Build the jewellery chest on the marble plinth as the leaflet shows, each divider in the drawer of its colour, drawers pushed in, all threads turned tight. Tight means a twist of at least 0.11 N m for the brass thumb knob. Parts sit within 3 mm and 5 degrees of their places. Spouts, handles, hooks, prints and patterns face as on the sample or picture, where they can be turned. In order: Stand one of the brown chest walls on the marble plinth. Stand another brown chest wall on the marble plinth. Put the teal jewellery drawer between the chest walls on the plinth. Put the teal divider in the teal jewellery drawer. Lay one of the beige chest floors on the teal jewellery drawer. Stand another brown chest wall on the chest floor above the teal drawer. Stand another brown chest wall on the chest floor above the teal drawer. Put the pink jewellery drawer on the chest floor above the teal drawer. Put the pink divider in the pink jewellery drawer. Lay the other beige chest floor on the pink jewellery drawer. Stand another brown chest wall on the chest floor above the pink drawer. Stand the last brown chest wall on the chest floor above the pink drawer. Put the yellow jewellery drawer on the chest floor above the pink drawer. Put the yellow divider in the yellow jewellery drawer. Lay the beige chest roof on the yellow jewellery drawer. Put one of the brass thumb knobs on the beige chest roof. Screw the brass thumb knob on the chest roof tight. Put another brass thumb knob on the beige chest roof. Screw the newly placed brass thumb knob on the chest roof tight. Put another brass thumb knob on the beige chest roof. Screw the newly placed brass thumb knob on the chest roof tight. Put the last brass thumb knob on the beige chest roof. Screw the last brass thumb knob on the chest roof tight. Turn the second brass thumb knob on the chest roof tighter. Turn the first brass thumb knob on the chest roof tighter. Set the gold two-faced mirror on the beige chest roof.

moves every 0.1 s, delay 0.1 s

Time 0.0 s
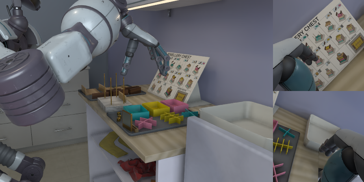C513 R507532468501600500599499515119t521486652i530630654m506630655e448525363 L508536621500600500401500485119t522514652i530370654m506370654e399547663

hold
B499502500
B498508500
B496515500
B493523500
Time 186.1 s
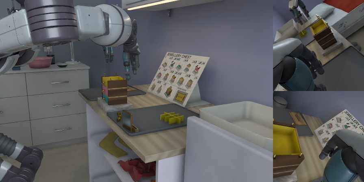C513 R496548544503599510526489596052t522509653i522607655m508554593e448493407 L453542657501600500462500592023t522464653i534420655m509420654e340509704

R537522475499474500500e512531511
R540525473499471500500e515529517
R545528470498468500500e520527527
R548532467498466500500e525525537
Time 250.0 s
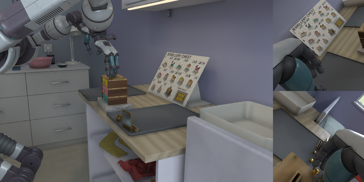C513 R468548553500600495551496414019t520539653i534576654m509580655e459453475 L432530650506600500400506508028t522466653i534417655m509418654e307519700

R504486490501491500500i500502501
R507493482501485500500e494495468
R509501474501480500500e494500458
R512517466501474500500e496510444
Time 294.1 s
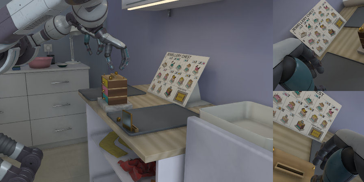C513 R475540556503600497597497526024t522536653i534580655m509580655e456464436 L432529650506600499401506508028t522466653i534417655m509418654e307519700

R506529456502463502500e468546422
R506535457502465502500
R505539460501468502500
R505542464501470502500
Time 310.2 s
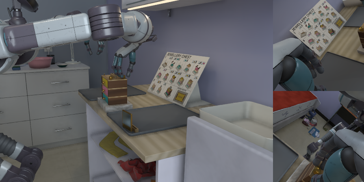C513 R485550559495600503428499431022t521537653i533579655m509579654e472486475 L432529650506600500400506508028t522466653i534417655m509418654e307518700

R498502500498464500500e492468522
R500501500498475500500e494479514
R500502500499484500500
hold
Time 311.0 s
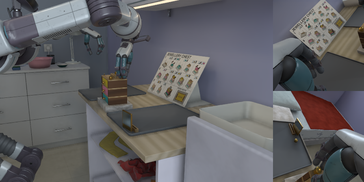C513 R484551559496600499462497408022t521537653i533579655m509579654e470477481 L432530650506600500400506508028t522466653i534417655m509418654e307518700

R500500500500501500500t501506500i500495500m500495500
R500499500500502500500i500495500m500495500
R500499500500502500500t500505500i500495500m500495500e499497500
R500500500500503500500t500502499i500499499m500499499e499497500
R500500500500505500500t501510496i499495498m499496497e500500499
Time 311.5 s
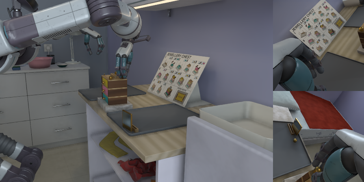C513 R484550559496600499460497408012t522543654i534574655m509575655e470477481 L432530650506600500400506508028t522466653i534417655m509418654e307518700

R500500500500508500500t502518493i499492497m499492496e500500499
R501500500500514500500
R501499499500523500500t501513496i499494498m500495498
R501499498500538500500t501513496i498493498m500494498e501503486
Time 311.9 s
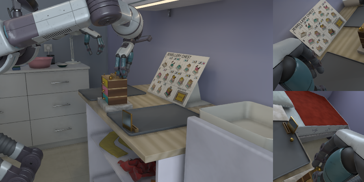C513 R484551559496600499449497414007t522546652i534573654m509573653e470477481 L432530650506600500400506508028t522466653i534417655m509418654e307518700

R501499498501550500500t502516494i498492497m500493497e500503473
R501499498501557501500t503518494i498491497m500492497e498500464
R500500497501558501500t503519493i498490496
R500499498501558500500e496513443
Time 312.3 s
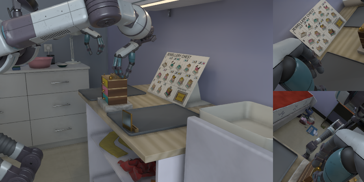C513 R485551558497600502408498461007t521546652i534573654m509573653e470478472 L433530650506600499401506508028t522466653i534417655m509418654e307518700

R499499498501557500500e495525435
R499499498502558500500
R499499498502558500500e481499437
R498499499502558500500e474483441
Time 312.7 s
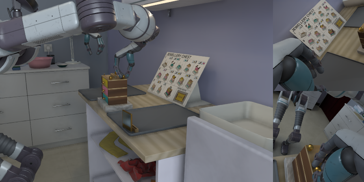C513 R485551558500600504408498540006t522546652i534573654m509573653e467484448 L433530650506600499401506508028t522466653i534417655m509418654e307519700

R498499499502556500500e471472451
R498499500502551500500
R498499500502546499500e470453479
R499499500501540499500e473453490
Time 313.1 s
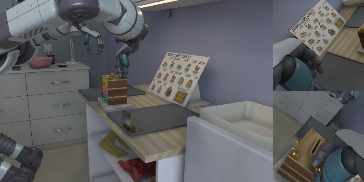C513 R484550557503600504464498593006t522546652i534573654m509572653e457474430 L432529649506600499401506508028t522466653i534417655m509418654e307518700

R499498501501535499500
R499499502501529499500e478451513
R499499502501523499500e480454519
R500499501500519499500e486469515
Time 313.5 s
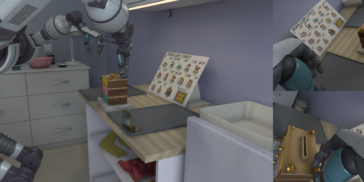C513 R484550557505600503513496599006t522546652i534573654m509572653e447454430 L432529650506600500401506508028t522466653i534417655m509418654e307518700

R500499501499518500500e492483507
R500499501499519500500e497494503
R500499501500520499500e500499502
R499499502500521499500e504506499
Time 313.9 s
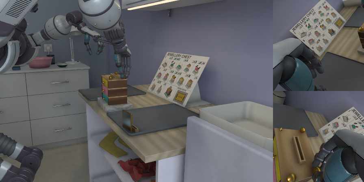C513 R483550557505600502539496592006t522546652i534573654m509572653e443446433 L432530650506600500400506508028t522466653i534417655m509418654e307518700

R499499502499526499500e512518496
R500499502499532500500e519529497
R500499502500537499500e525536503
R500499502500541499500e524524520
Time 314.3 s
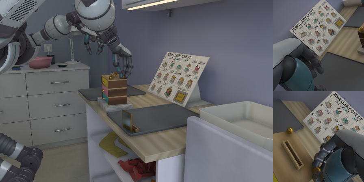C513 R483550557505600500574496567006t521546652i534573654m509572654e450456433 L432530650506600500400506508028t522466653i534417655m509418654e307518700

R500499503499545499500
R501499503499549499500e513485559
R501499503498553499500
R501499503498556500500
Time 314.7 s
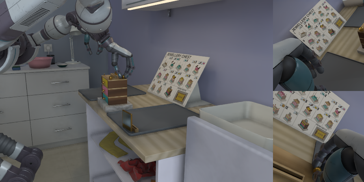C513 R483550558504600498598496519006t521546652i534572654m509572653e455456445 L432529650506600500400506508028t522466653i534417655m509418654e307518700

R502499502498557500500
R502499502498557500500
R502499502498558500500e509507555
R502499502498553500500
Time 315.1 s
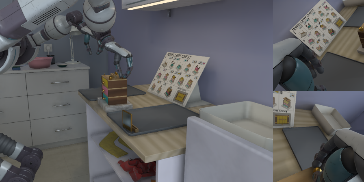C513 R483551559501600497582497443006t521546652i534572653m509572653e460455469 L432530650506600500400506508028t522466653i534417655m509418654e307518700

R502499501498543501500
R502499500498531501500e503506521
R501499500498521501500
R501498500499512501500
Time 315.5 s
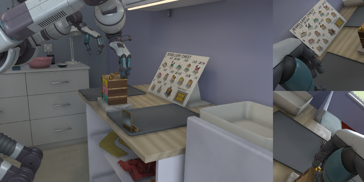C513 R483551559499600496530497405006t521546652i534572653m509572654e462458484 L432530650506600500400506508028t522466653i534417655m509418654e307518700

R501499500t505519493
hold
hold
hold
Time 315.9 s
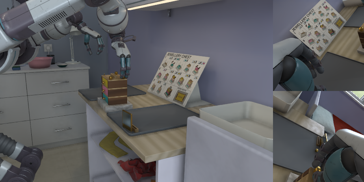C513 R484551559498600496524497403006t521546652i534572653m509572654e462459484 L432530650506600500400506508028t522466653i534417655m509418654e307518700

R500500500500500500500
hold
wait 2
Rt503512496i499494498m500495498
R500498500499498501500t500502500i500499500m500499500
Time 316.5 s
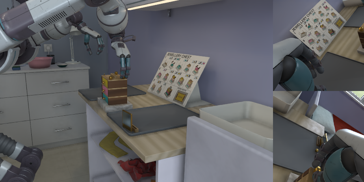C513 R483551559498600497523497403006t521546652i534572653m509572654e462459484 L432530650506600500401506508028t522466653i534417655m509418654e307518700

R500497500499496501500t500499500i500501500m500501500
R500497500499494501500
R500497500500490501500t500500499i500501499m500501499
R499497500500483500500t500500499i500501500
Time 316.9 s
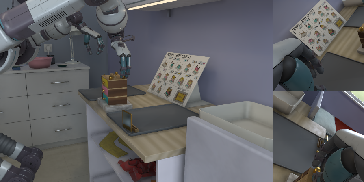C513 R484550559498600495529496404011t521543653i534574654m509574654e462458484 L432530650506600500400506508028t522466653i534417655m509418654e307518700

R499498499500473500500t500497500i500504500m500503500e496492485
R498499499500459500500i500502500
R498500498500448500500e494492460
R497500497501443500500t500497500i500500501m500501500e500510443
